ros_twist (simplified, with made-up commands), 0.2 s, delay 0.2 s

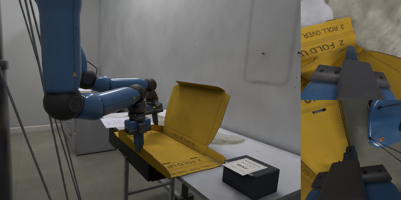R 377 -62 754, 10 1 -99, -99 0 -10, 2. L 596 180 769, 23 0 -97, 91 -36 22, 0. Base. Camera -4 -827 1087, 48 86 -15, 88 -48 4

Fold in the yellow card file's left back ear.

right_twist: {linear: {x: 0.000, y: 0.000, z: 0.000}, angular: {x: 0.00, y: 0.00, z: 0.00}}
right_gripper: {position: 0.000}
left_twist: {linear: {x: 0.046, y: -0.123, z: -0.053}, angular: {x: -0.27, y: 0.19, z: 0.61}}
left_gripper: {position: 0.000}
cmd_vel: {linear: {x: 0.000, y: 0.000}, angular: {z: 0.00}}
